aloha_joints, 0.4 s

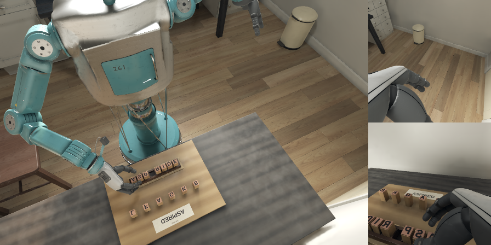R joints 26 43 -35 112 46 -47 57, 489 -134 878, -1 66 -76, 100 -3 -3, 32, tips 15 23 125, 23 71 126, 7 70 125. L joints 46 124 -6 143 105 -103 -172, 275 447 1194, 64 17 -75, 64 -66 40, 96, tips 15 12 123, 21 -106 124, 4 -106 125. Torso joints 309. Base. Camera 780 -60 1675, -47 21 -86, 41 91 0
[0.811, 2.172, -0.110, 2.494, 1.826, -1.795, -3.009, 1.00, 0.015, 0.012, 0.123, 0.021, -0.106, 0.124, 0.004, -0.106, 0.125, 0.449, 0.753, -0.611, 1.949, 0.808, -0.826, 0.990, 0.34, 0.015, 0.023, 0.125, 0.023, 0.071, 0.126, 0.007, 0.070, 0.125, 0.309, 0.000, 0.000, 0.000]

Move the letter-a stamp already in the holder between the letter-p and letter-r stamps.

[0.810, 2.172, -0.109, 2.494, 1.826, -1.795, -3.009, 1.00, 0.015, 0.012, 0.123, 0.021, -0.106, 0.124, 0.004, -0.106, 0.125, 0.420, 0.778, -0.612, 1.904, 0.850, -0.759, 0.933, 0.34, 0.015, 0.023, 0.125, 0.024, 0.070, 0.126, 0.007, 0.070, 0.126, 0.309, 0.000, 0.000, 0.000]
